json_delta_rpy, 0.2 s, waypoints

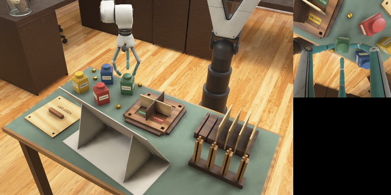R 262 -407 924, 0 0 -100, -13 -99 0, 60, tips 0 -36 199, 31 18 199, -31 18 200. Base. Camera 1285 149 1691, -71 -32 -62, -41 91 0

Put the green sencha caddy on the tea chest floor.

{"arm": {"position": {"x": 0.1, "y": 0.5, "z": -4.1}, "thumb": {"thumb_x": 0.0, "thumb_y": -0.1, "thumb_z": 0.0}, "index": {"index_x": 0.1, "index_y": 0.0, "index_z": -0.1}, "middle": {"middle_x": 0.5, "middle_y": 0.3, "middle_z": -0.1}}, "base": {"forward": 0.1, "left": -0.1, "turn_left": 0.0}}
